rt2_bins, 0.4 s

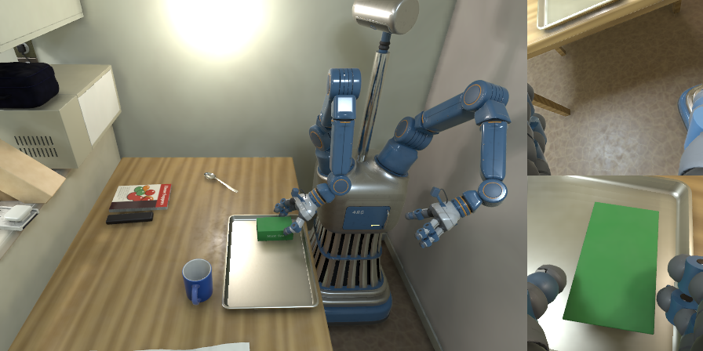R 375 -366 64, 12 -78 -62, -99 -16 0, 74, tips 0 -49 116, 15 49 117, -15 46 117. L 494 19 138, -2 -81 -58, -96 18 -22, 115, tips 0 72 116, 15 -71 117, -15 -71 117. Camera 1251 -489 833, -83 4 -56, 4 100 2

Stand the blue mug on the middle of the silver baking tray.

0 127 132 152 128 128 128 68 128 129 128 128 127 128 128 128 128 128 128 128 128 128 128 0 128 128 128 128 128 128 128 128 128
